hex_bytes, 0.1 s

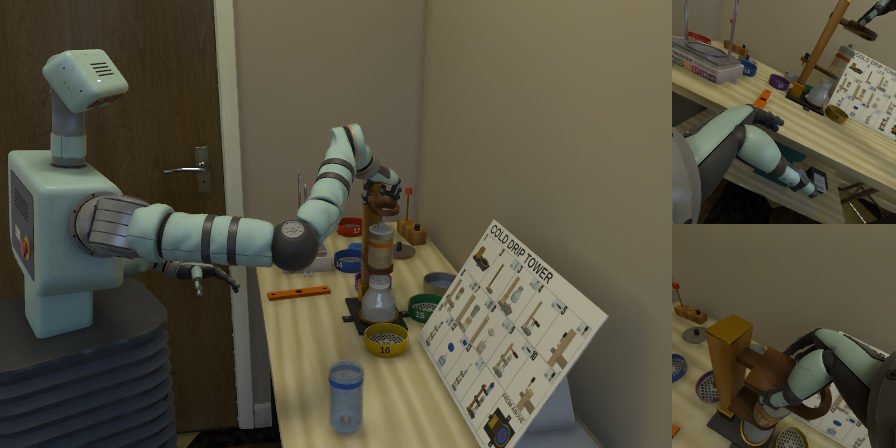R 103 464 1409, -9 90 43, 98 1 18, 38, tips 13 5 105, 13 73 105, 5 38 53. L -280 694 1413, 58 39 -71, -74 -11 -66, 81, tips 13 10 103, 18 -89 104, 3 -90 105. Base. Camera 1570, 0 35 94, 100 0 0

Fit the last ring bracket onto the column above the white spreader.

81E80380D800800800B58800800800800800800800800800800800800800800800000800800800800800800800800800800800800
